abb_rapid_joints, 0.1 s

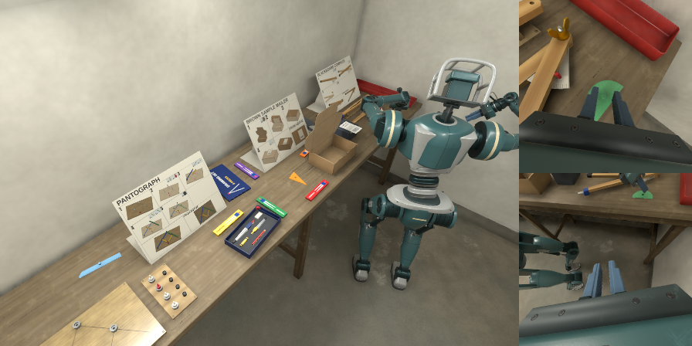R joints 76 73 -67 95 -53 79 -66, 454 -287 160, 7 71 -70, 100 -8 2, 14. L joints 82 14 -91 65 -130 60 60, 689 59 40, 65 -3 -76, -5 -100 0, 26. Torso joints 298. Base. Camera -1317 537 1112, 73 17 -67, 22 -97 0
T_ROB_R: MoveAbsJ [76.2,73.2,-67.0,95.1,-52.6,79.1,-65.7], vmax, fine, tool0;
T_ROB_R: g_MoveTo 13.7;
T_ROB_L: MoveAbsJ [82.0,14.3,-90.9,65.5,-130.5,59.9,60.2], vmax, fine, tool0;
T_ROB_L: g_MoveTo 26.1;
Set_torso [298.3];
Set_base [0.0,0.0,0.0];

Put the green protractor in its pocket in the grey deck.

T_ROB_L: MoveAbsJ [80.7,12.8,-91.3,62.4,-131.4,58.6,60.6], vmax, fine, tool0;
Set_base [-0.2,0.1,0.0];
